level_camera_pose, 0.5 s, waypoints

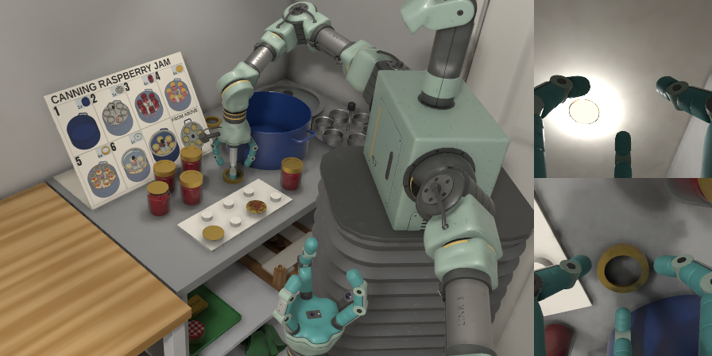R -41 884 1280, 0 100 0, -1 0 100, 67, tips 0 -42 147, 36 21 146, -36 21 147. L 101 532 537, 0 -100 0, -19 0 98, 71, tips 0 44 146, 38 -22 146, -38 -22 146. Base. Camera 926, 3 58 81, 100 -6 0
R490721570500600500499500600067t500500500i500500500m500500500 L525633384500400500481500598071t500500500i500500500m500500500 B500500500

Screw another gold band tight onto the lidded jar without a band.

R490728570500600500499500600068m500501500 Li500499500
